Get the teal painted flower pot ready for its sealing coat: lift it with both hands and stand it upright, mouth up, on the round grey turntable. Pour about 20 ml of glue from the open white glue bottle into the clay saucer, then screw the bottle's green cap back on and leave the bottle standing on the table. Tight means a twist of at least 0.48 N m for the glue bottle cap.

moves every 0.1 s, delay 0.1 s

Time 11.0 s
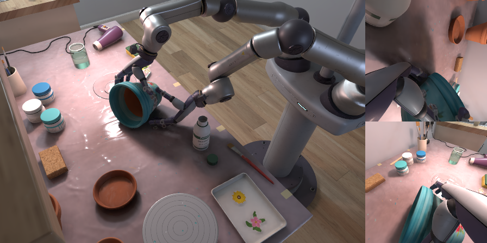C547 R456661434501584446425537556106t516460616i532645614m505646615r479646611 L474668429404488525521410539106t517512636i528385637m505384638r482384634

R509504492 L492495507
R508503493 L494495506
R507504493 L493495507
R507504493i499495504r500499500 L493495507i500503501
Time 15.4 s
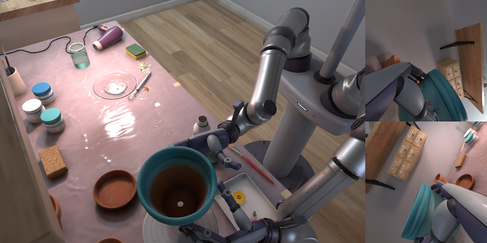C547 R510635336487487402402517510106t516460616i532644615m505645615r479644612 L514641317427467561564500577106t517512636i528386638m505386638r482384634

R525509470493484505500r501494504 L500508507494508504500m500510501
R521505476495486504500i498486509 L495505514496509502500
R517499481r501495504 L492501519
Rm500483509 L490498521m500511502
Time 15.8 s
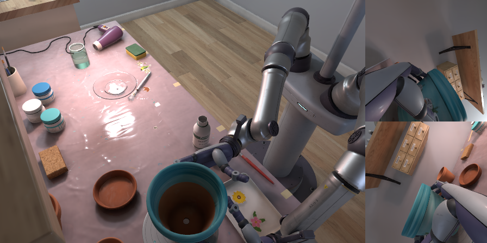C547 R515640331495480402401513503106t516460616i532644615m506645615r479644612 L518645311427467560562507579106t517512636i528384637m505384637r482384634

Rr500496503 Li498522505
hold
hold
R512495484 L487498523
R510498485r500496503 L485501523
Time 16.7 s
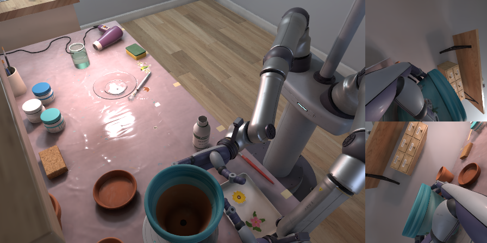C547 R513643331495480402401513503106t516460616i532645614m505646615r479645612 L516648311427467560562507578106t517513636i528385637m505385638r482384634

R514500484r500497502 L489503523
R514498485 L489501522
R514497486m500481509 L490501519
R513496488 L490501517i498520504
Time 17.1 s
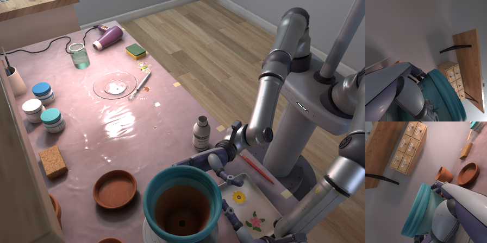C547 R512645331495479402401511503106t516460616i532645614m505646615r479645611 L516649312428466560562508578106t517512636i528386638m505385638r482384634

R511496490r500498502 L491501515m500509501
R510496493i498485509 L492501513i498518504m500508501
R508495494r500499501 L494501510m500507501
R507495495m500483507 L495501508i498515503m500505501
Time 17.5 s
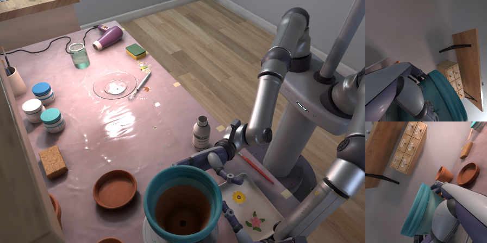C547 R513646333496479402401511501106t516460616i532643615m506644616r479643613 L516649311429467562563509577106t517512636i528389639m506388639r482384634

R505496497499491501500r500502498 L496501506i499513503m500503501
R504496499i499491505m500487505 L496501505i499511502m500501500
R503496501i499494504m500490504r500502498 L498501502i499509502m500499500
R501497503i500497502m500493503 L500501499i499507501m500498499
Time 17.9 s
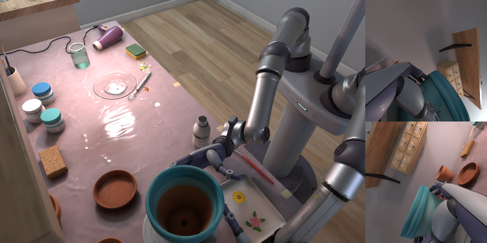C547 R513645335500479402401512497106t516460616i531637619m505638619r479644612 L516649309431467564565509575105t517512636i528392639m506391639r482384634

R498497507i500500501m500496502 L504501495i500505501m500495499
R495497512i500503499m500499501 L507501491i500502500m500495499
R494497513i501505498m500503499 L508500490i500495499m500495499
R495497510i501506497m500509496 L506501492i501489497
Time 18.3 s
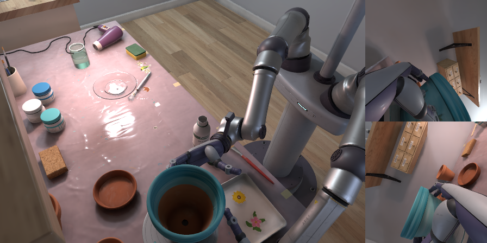C547 R512645338504478402401512494106t516460616i531636620m505634621r479645611 L517649306433468567568509573104t517512636i527398640m505387638r482384634

R498501505i501506495m500510494 L503500496i501489497
Ri501505495m500508495 L501500499
Rm500505497
hold
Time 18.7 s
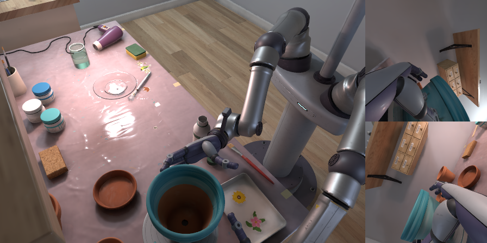C547 R511644341505478403401511493106t516460616i532643616m505644616r479645611 L519649304433468567568509573106t517512636i528386637m506384638r482384634

Ri500501500
hold
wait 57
R500498501 L504500500t500492501i499507501m500505500r500504500
R501495503 L509500500r500505500
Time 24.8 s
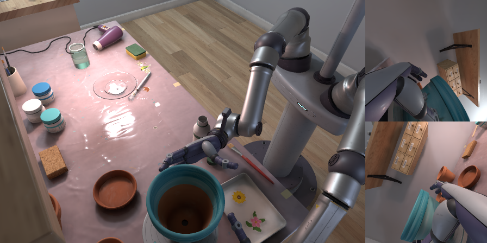C547 R511644341505478403401511493106t516460616i532645614m505646615r479645611 L519650304433468567568509573106t517512636i528386637m505384638r482384634

R503490505 L515499502i499507501m500505500
R504486507 L520499505m500505500r500504500
R506482509 L524497510t500495501i500502500m500502500r500504500
R506480510501499501500 L525496516t499500500i500500499m500502500r500501500
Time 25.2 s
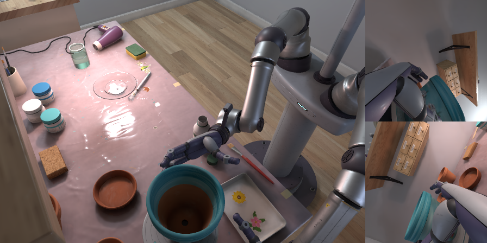C547 R512640343505478403401511493106t516460616i532645614m506646615r479645611 L525649305433468567568509573097t517504637i528393638m506390638r483389634

R506480510503498502500 L524494522t500501500m500502500r500502500
R506482510505496503500 L523494525i500499500
R506486508508495504500 L522494527m500501500
R505490508510494505500 L520494527
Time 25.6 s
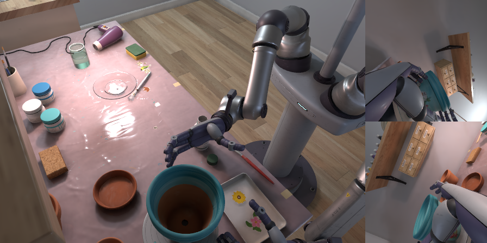C547 R515632347508482402401508490106t516460616i532645614m506646615r479645611 L535647314432468566568509573095t516504637i528393638m506392638r483392634

R506492509512492506500 L516495524499499498500
R505494511513492507500 L512496522498497495500
R505495513513493507500 L507498519497495492500
R506496514513493507500 L502500516497494490500
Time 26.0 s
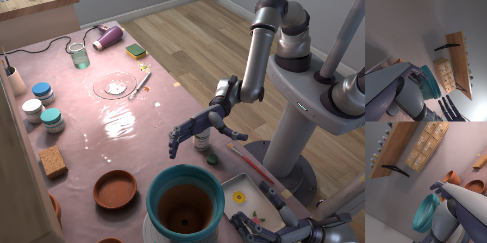C547 R518629351519500402402502481106t516460616i532645614m505646615r479645611 L543645325429471564566507575095t517504637i528393638m506393638r483393634

R507497516513492507500 L499501515496492488500
R506499518513492507500 L498503514495491486500
R506500521513493507500 L498504514494492485500
R507500522513493508500 L498504514494493485500
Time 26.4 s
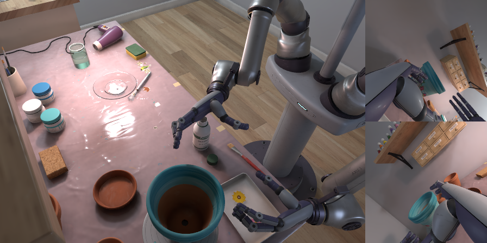C547 R521629359529522407405497470106t516460616i532645614m505646615r479645611 L542647331418488556556501583095t517504637i528393638m505393638r483393634

R506500523513493508500 L497504514493494484500
R505502524513494508500 L497505514493494484500
R506502527513494508500 L497503513492494484500
R507503528513493508500 L496502512492495484500
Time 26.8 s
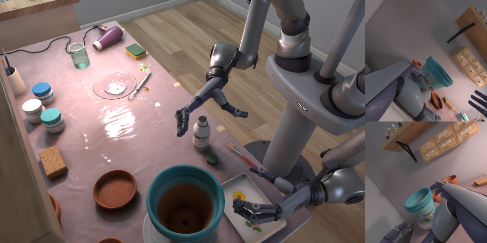C547 R524630369534543416409492459106t516460616i532645614m505646615r479645611 L541650337413513547547497588095t517504637i528393638m505393638r483393634

R506503529513494507500 L494499512492495484500
R505504530513494508500 L493498512493495483500
R505504532513494508500 L493495514494497483500
R505504532512494508500 L492492517496498483500
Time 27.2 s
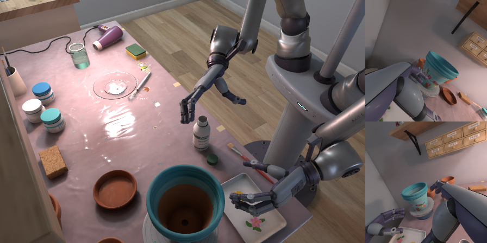C547 R526632383535562429414491449106t516460616i532645614m505646615r479645611 L539651341416538537539496592095t517504637i528393638m506393638r483393634

R504503527510495507500 L492491518498498485500
R503503522509496505500 L493492518500499487500
R503503516507497504500 L496494514501500490500
R502502511 L497495512501501494500
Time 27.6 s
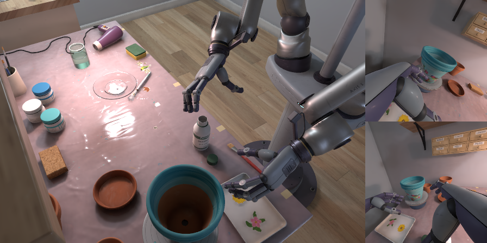C547 R528634395532576443419490442106t516460616i532645614m506646615r479645611 L536648349425557533535491593095t517504637i528393638m505393638r483393634

R501501505502499501500 L498498506
hold
hold
L500500500
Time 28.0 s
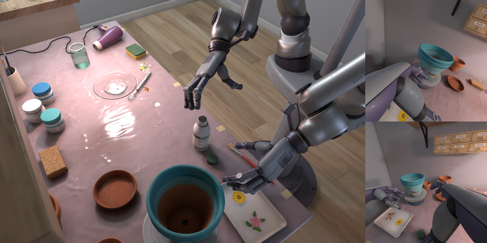C547 R528635399531579447421491440106t516460616i532645614m505646615r479645611 L535647352429561535535488593095t517504637i528393638m506393638r483393634

hold
hold
R501501506502499501500
R503503522507497505500
R504504543514495510500
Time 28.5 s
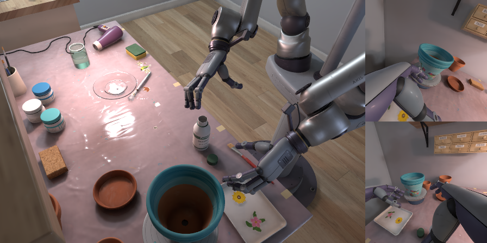C547 R529636401531580449422491439106t516460616i532645614m505646615r479645611 L535647352429561535535488593095t517504637i528393638m505393638r483393634

R506506561520493514500
R506507573524491517500
R506507576525491518500
R506506570522492516500
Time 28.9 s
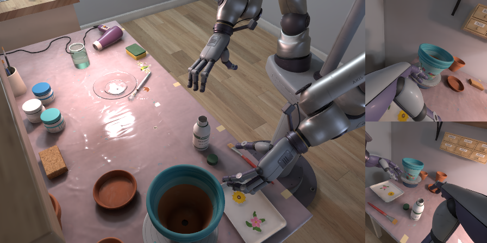C547 R530638429515596478431495428106t516460616i532645614m505646615r479645611 L535647352429561535535488593095t517504637i528393638m505393638r483393634

R505504554517494512500
R503502532511497508500
R501502511505499503500
hold
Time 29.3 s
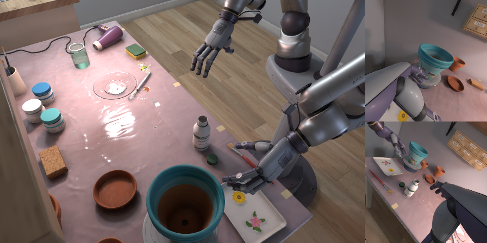C547 R530639450500600499436499423106t516460616i532645614m506646615r479645611 L535647352429561535535488593095t517504637i528393638m505393638r483393634

hold
hold
R500500500
L502502500501500499500
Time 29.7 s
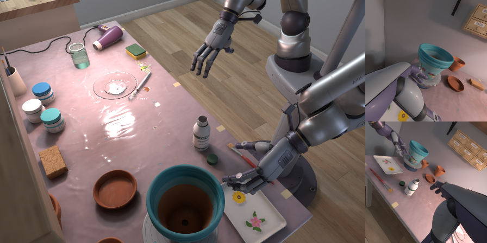C547 R530639450500600500437500423106t516460616i532645614m505646615r479645611 L535647352429561535535488593095t517504637i528393638m505393638r483393634

L504505502502500497500
L507507504503501495500
L507507509504503494500
L505504514506505495500
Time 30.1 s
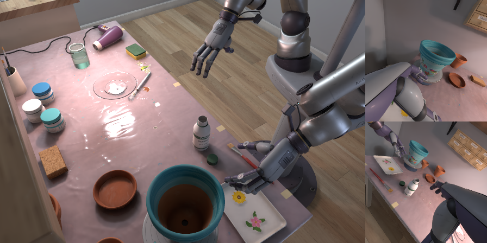C547 R530639450500600500437500423106t516460616i532645614m505646615r479645611 L538649354432563538535483592095t517504637i528393638m505393638r483393634

L501498519507507497500
L498493521507507500500
L495490519506507502500
L495491513505506504500
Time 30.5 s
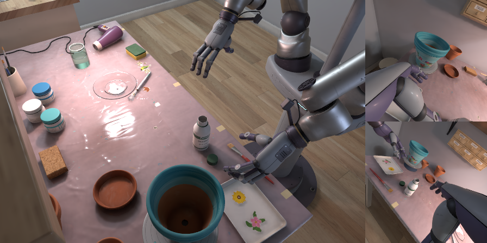C547 R530639450500600500437500423106t516460616i532645614m505646615r479645611 L538648362439562549542473586095t517504637i528393638m506393638r483393634

L496493506
hold
hold
L500501500
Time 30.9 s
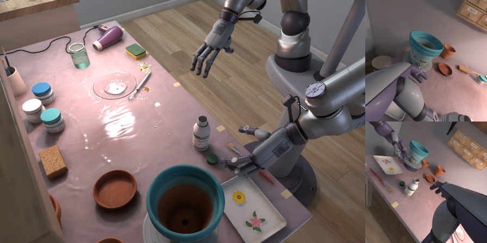C547 R530639450500600500437500423106t516460616i532645614m505646615r479645611 L537646365439558554547472584095t517504637i528393638m505393638r483393634

hold
L501501501501501500500
L502503502502502501500
L503506504503504502500
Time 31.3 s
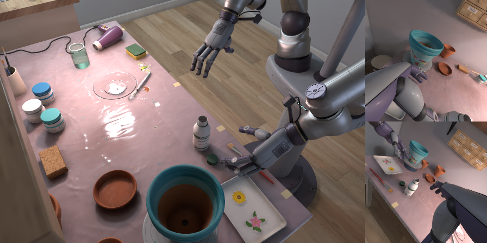C547 R530639450500600500437500423106t516460616i532645614m505646615r479645611 L537646366439557555548471583095t517504637i528393638m506393638r483393634

L503510506504506504500
L504515508506508507500
L502520509507509510500
L499522511507509512500
